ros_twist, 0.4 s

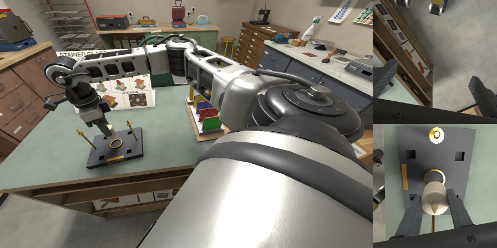R 498 -127 118, -1 0 -100, 93 -37 -1, 36. L 237 149 300, 0 0 -100, 0 100 0, 110. Base. Head -53 47. Camera 88 -64 460, 41 -55 -73, -80 -60 0

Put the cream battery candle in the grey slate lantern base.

right_twist: {linear: {x: 0.004, y: 0.004, z: -0.088}, angular: {x: 0.00, y: 0.00, z: 0.00}}
right_gripper: {position: 0.026}
left_twist: {linear: {x: 0.000, y: 0.000, z: 0.000}, angular: {x: 0.00, y: 0.00, z: 0.00}}
left_gripper: {position: 0.110}
cmd_vel: {linear: {x: 0.000, y: 0.000}, angular: {z: 0.000}}
head: {pan: 0.00, tilt: 0.00}
